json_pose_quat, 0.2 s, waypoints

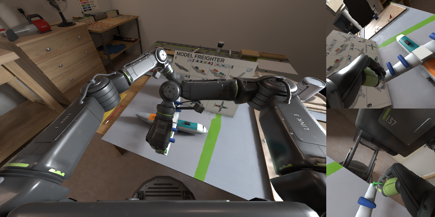R 254 -1 114, -8 1 -100, -95 31 8, 0, tips 16 40 124, 17 53 125, 7 45 63, -10 43 56, -22 42 51. L 557 -76 116, 0 0 -100, 24 97 0, 0, tips 15 -42 123, 24 -51 125, 6 -50 125, -10 -42 60, -21 -41 54. Base. Head 0 49. Camera 101 0 532, 65 0 -76, 0 -100 0
{"right": {"position": [0.254, -0.001, 0.114], "rotation": [0.027, 0.585, -0.810, -0.029], "gripper": 0.000, "thumb": [0.016, 0.040, 0.124], "index": [0.017, 0.053, 0.125], "middle": [0.007, 0.045, 0.063], "ring": [-0.010, 0.043, 0.056], "little": [-0.022, 0.042, 0.051]}, "left": {"position": [0.557, -0.076, 0.116], "rotation": [0.001, 0.120, 0.993, 0.000], "gripper": 0.000, "thumb": [0.015, -0.042, 0.123], "index": [0.024, -0.051, 0.125], "middle": [0.006, -0.050, 0.125], "ring": [-0.010, -0.042, 0.060], "little": [-0.021, -0.041, 0.054]}, "base": [0.000, 0.000, 0.000], "head": [-0.001, 0.860]}

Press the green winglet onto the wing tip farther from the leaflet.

{"right": {"position": [0.256, -0.005, 0.111], "rotation": [0.020, 0.582, -0.812, -0.031], "thumb": [0.018, 0.050, 0.120], "index": [0.018, 0.043, 0.121], "middle": [0.006, 0.045, 0.062], "little": [-0.021, 0.041, 0.051]}, "left": {"position": [0.557, -0.077, 0.115], "rotation": [0.001, 0.120, 0.993, 0.001], "thumb": [0.015, -0.045, 0.123], "index": [0.023, -0.048, 0.125], "middle": [0.006, -0.049, 0.124], "ring": [-0.010, -0.042, 0.059]}}
